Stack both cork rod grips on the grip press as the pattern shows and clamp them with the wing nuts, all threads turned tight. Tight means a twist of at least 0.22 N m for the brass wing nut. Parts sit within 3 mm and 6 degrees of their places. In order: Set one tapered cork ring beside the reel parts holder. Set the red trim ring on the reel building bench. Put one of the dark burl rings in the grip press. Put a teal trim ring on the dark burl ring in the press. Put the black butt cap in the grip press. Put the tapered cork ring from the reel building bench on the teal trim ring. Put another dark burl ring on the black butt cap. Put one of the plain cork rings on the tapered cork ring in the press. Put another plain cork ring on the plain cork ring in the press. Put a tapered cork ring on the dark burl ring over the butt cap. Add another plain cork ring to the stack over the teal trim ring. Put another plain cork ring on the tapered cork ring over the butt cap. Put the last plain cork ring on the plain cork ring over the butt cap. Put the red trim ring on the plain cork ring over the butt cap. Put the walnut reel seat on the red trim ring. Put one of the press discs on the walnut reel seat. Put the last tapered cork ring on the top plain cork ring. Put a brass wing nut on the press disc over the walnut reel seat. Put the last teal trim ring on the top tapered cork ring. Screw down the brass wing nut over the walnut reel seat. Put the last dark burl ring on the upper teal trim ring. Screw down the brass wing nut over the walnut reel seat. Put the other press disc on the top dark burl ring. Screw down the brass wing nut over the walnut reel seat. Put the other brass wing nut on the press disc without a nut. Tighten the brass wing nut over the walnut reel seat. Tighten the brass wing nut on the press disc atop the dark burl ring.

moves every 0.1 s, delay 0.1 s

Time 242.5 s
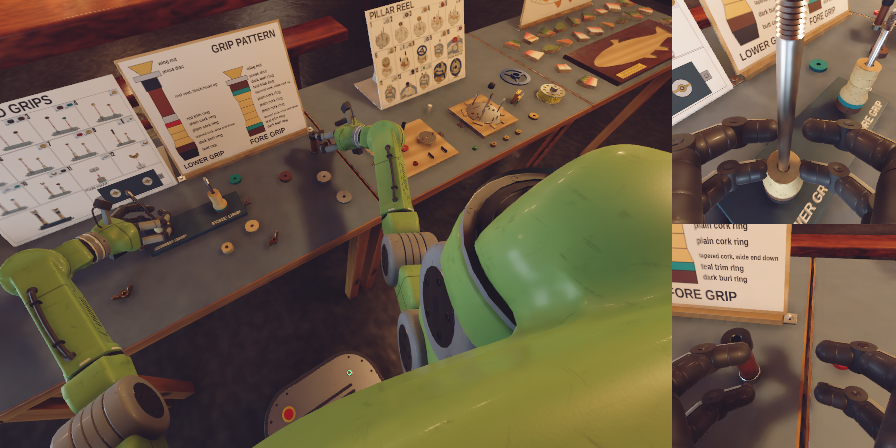C558 R498646425446550568578500563045t518469630i518531631m482531631r482469631e536618306 L391644347528550582595500468014t518520629i518489627m482481630r482519630e428614241

R508518543500508499500
R498513535501506499500
R492508524501505499500
R492505515
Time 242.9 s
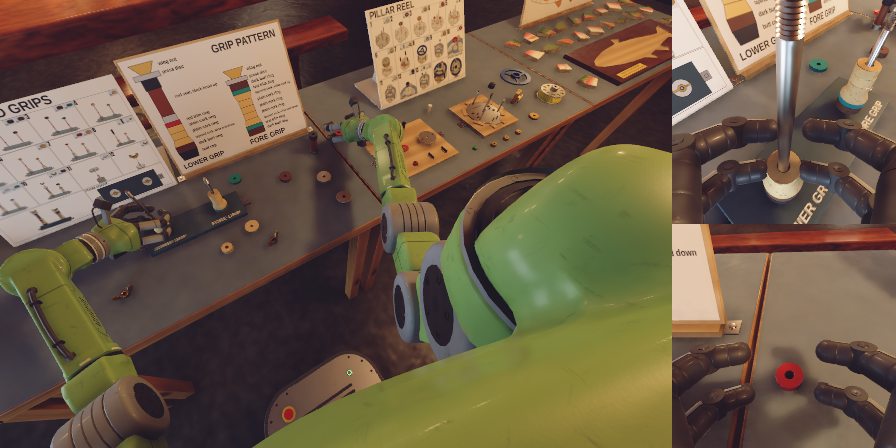C558 R503653443453550573584501554045t518469630i518531631m482531631r482469631e535613320 L391644347528550582595500468014t518520629i518489627m482481630r482519630e428614240

hold
R498499501
R499499499
hold
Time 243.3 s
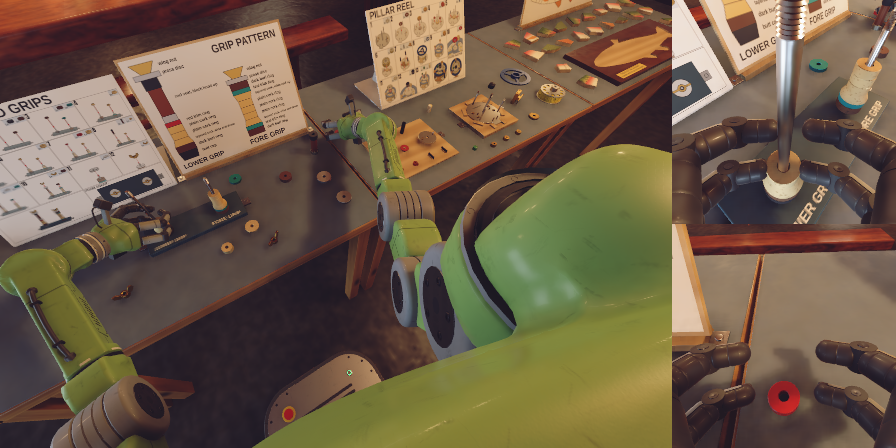C558 R502654447455550574586500552045t518469630i518531631m482531631r482469631e534611324 L391644347528550582595500468014t518520629i518489627m482481630r482519630e428614240

hold
hold
R499499499
hold
R499499499
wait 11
R501507498t500507500i500494500m500494500r500506500 Lt500501500i500498501m500507497r500494497
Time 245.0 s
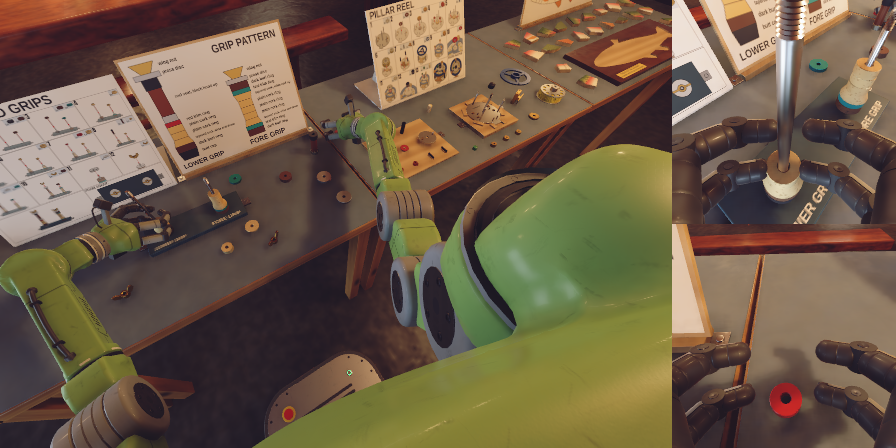C558 R501654447455550574586500552045t518469630i518531631m482531631r482469631e534611324 L391644347528550582595500468014t518520629i518489627m482481630r482519630e428614240

R501513498t500513500i500489500m500489500r500511500 L500501499t500505501i500491502m500499499r500501499
R501512499t500513500i500488500m500488500r500512500 L500500499t500510503i500483503m500491500r500509500
Rt500509500i500488500m500488500r500512500 L500499498t500510503i500482503m500489500r500511500
R500503498t500505500i500495500m500490500r500510500 L499497494500501500500m500489501r500511501
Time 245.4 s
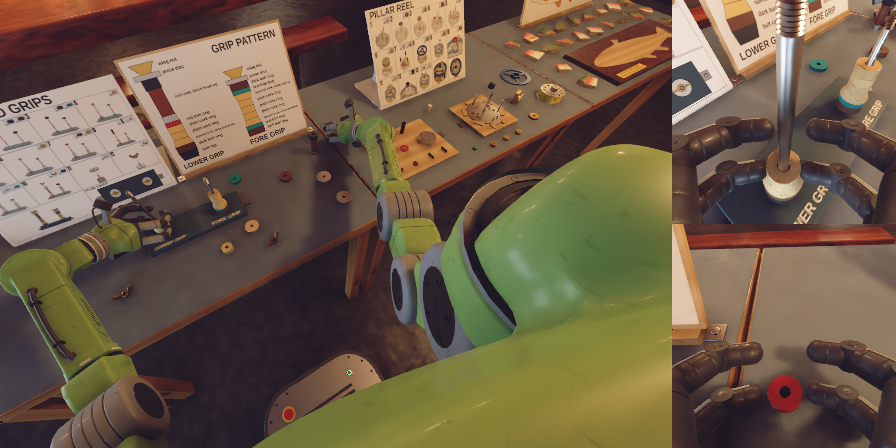C558 R501658447455549575586500552026t518480630i518522631m482523631r482477631e534612325 L391644347528550582595500467026t518524630i518482629m482479630r482521630e428614240

Rt500504500i500495500m500500499r500500499 L498495488i500493501r500506501
Rt500493499i500499499m500497498r500503498 L498493480500503500500m500498500
Rt500494499i500496498m500494497r500506497 L503493474500505500500t500500499
Rt500497498i500493496m500490496r500509496 L516494471500508500500
